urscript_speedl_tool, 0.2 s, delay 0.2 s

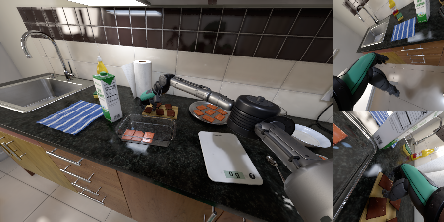R -84 359 561, 4 97 25, -97 -2 23, 23, tips 15 20 124, 15 74 125, 7 44 67, -10 41 59, -22 40 54. L -494 157 43, 0 100 0, 31 0 -95, 96, tips 15 12 123, 21 -106 124, 4 -106 125, -13 -107 122, -28 -104 102. Base. Head -19 25. Camera 1295, 3 55 84, 100 -5 0

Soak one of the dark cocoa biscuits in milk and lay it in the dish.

speedl(in_tool([-0.018, -0.002, -0.054, 0.00, 0.00, 0.00]), a=5) # right
rq_move(232) # right
set_thumb([0.000, 0.000, 0.000]) # right
set_index([0.000, 0.000, 0.000]) # right
set_middle([0.000, 0.000, 0.000]) # right
set_ring([0.000, 0.000, 0.000]) # right
set_little([0.000, 0.000, 0.000]) # right
speedl(in_tool([0.000, 0.000, 0.000, 0.00, 0.00, 0.00]), a=5) # left
rq_move(0) # left
set_thumb([0.000, 0.000, 0.000]) # left
set_index([0.000, 0.000, 0.000]) # left
set_middle([0.000, 0.000, 0.000]) # left
set_ring([0.000, 0.000, 0.000]) # left
set_little([0.000, 0.000, 0.000]) # left
set_base([0.000, 0.000, 0.00])
set_head([0.00, 0.00])
